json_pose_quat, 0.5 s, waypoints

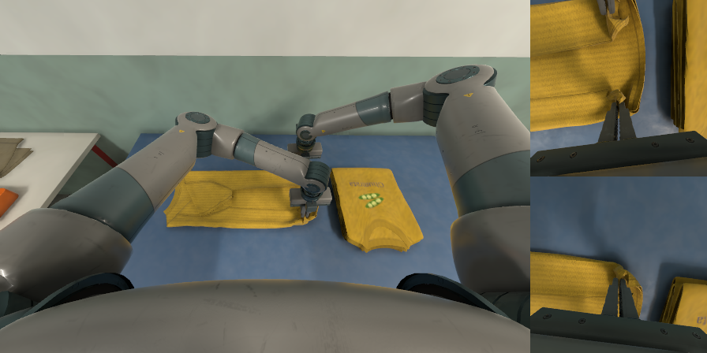R 596 -162 53, 0 -6 -100, 1 -100 6, 4. L 394 -157 53, 0 -7 -100, 1 -100 7, 5. Base. Head 0 56. Camera 128 -2 715, 56 0 -83, 0 -100 0
{"right": {"position": [0.596, -0.162, 0.053], "rotation": [0.031, 1.000, 0.003, -0.001], "gripper": 0.004}, "left": {"position": [0.394, -0.157, 0.053], "rotation": [0.035, 0.999, 0.006, -0.003], "gripper": 0.005}, "base": [0.000, 0.000, 0.000], "head": [0.001, 0.978]}

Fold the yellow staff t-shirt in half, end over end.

{"right": {"position": [0.597, -0.151, 0.062], "rotation": [0.040, 0.999, 0.003, -0.002], "gripper": 0.001}, "left": {"position": [0.393, -0.147, 0.064], "rotation": [0.043, 0.999, 0.006, -0.003], "gripper": 0.007}, "head": [0.003, 0.978]}
